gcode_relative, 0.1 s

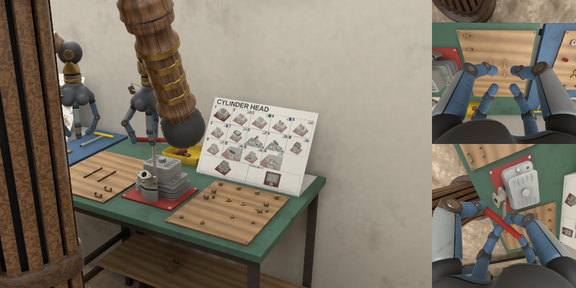R 414 203 224, 0 0 -100, 73 -69 0, 103, tips 0 -61 178, 14 0 178, 0 62 178, -13 0 178. L 309 525 189, 0 0 -100, -91 42 0, 46, tips 0 33 179, 33 0 179, 0 -33 179, -33 0 179. Base. Camera -441 -1088 807, 61 70 -36, 75 -66 0

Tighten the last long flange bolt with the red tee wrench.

T1 G91 G1 X-0.6 Y0.1 Z0.0 A0.0 B0.1 C11.5 S88.2
T2 G91 G1 X0.0 Y0.0 Z0.0 A0.0 B0.0 C0.0 S46.3
